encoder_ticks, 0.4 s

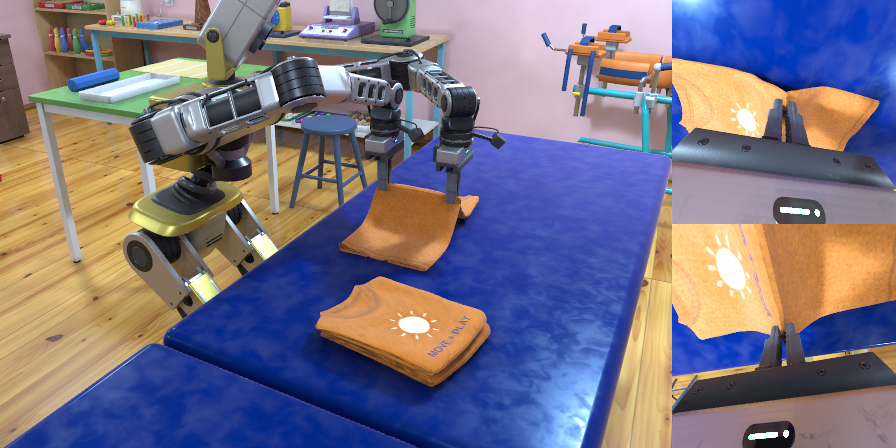R joints 113 -16 -107 77 -62 74 84, 352 155 88, 0 1 -100, 3 -100 -1, 8. L joints 100 32 -99 82 99 -87 -129, 515 160 88, 1 -1 -100, 3 -100 1, 7. Torso joints 229. Base. Camera 922 -1038 615, -46 78 -43, 87 50 -1
3338,1870,831,2925,1342,2885,3000,8,3186,2416,925,2980,3172,1053,576,7,229,0,0,2048

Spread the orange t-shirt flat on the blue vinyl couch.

3382,1876,877,2897,1377,2950,2981,7,3227,2409,957,2958,3199,990,567,5,229,0,0,2048
